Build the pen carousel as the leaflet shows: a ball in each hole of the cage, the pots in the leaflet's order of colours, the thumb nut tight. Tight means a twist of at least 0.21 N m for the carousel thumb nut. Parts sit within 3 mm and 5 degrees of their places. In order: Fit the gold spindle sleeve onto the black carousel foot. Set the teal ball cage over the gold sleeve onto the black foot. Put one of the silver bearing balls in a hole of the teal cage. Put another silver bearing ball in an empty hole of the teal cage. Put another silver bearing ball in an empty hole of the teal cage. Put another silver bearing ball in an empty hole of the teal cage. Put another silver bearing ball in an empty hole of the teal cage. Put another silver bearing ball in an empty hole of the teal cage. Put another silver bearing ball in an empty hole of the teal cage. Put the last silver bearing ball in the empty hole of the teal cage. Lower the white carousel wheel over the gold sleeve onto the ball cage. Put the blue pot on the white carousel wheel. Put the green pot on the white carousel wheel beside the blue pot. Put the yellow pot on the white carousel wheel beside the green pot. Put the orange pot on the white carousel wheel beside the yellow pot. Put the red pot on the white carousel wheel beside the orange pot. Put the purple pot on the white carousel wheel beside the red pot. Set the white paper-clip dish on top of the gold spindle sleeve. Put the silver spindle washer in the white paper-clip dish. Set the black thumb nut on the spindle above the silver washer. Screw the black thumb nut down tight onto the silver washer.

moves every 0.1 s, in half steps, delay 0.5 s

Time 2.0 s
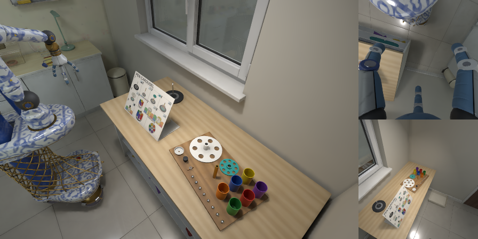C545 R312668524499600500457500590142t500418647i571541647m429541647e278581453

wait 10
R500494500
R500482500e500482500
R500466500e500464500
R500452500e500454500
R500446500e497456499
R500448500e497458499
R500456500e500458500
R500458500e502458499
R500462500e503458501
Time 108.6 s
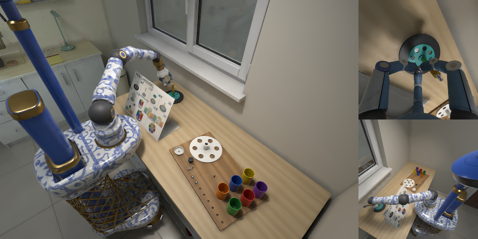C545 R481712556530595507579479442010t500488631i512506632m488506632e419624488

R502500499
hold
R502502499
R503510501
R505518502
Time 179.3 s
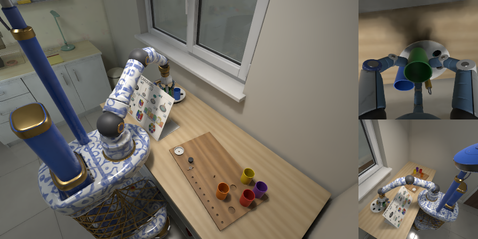C545 R480708533506599513490488599047t500468635i527516634m473516634e452605458

R506504510485500511500
R511508515485500511500
R510508513486500508500
R505504507492500506500
hold
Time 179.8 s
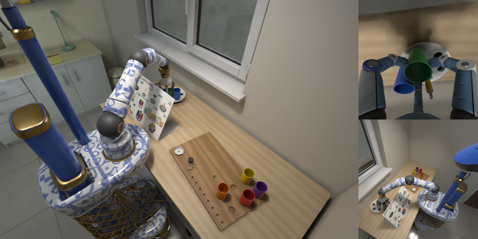C545 R479709532504599509490491599047t500468635i527516634m473516634e453607459

hold
hold
hold
R506500498500490500500
R510498494500480500500
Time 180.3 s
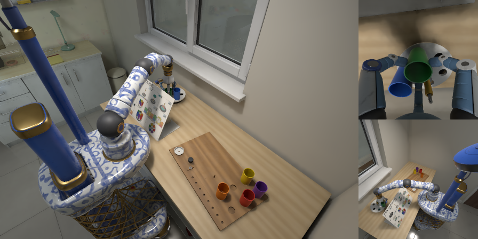C545 R480711534498600500490500600047t500468635i527515634m473516634e456619463

R514498492500474500500
R515498494500472500500i492497497
R515500494500472500500
R518500492500470500500
R519500494500468500500
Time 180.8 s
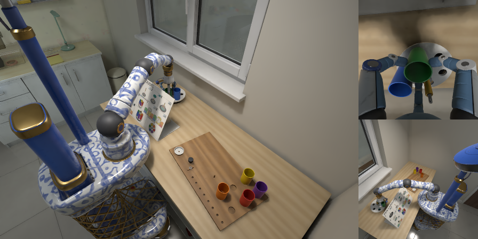C545 R482711534498600500484500599047t500468635i527515634m473516634e456619462

R518500497500468500500
R518500497499468498500
R518500497499468498500
R517500499500470500500
R517500499500472500500
